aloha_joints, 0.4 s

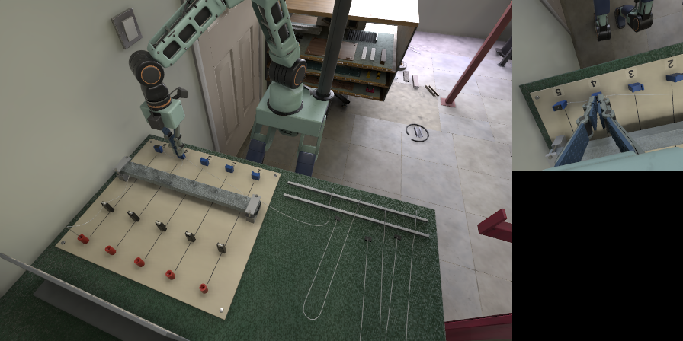R joints 18 21 -16 99 7 61 -38, 437 -249 52, 0 0 -100, -2 100 0, 4. Torso joints 236. Base. Camera 873 201 644, -58 -23 -78, -35 94 -2
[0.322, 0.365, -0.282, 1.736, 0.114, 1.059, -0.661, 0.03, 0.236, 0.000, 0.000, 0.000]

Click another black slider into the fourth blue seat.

[0.327, 0.389, -0.278, 1.749, 0.121, 1.026, -0.667, 0.03, 0.235, 0.000, 0.000, 0.000]
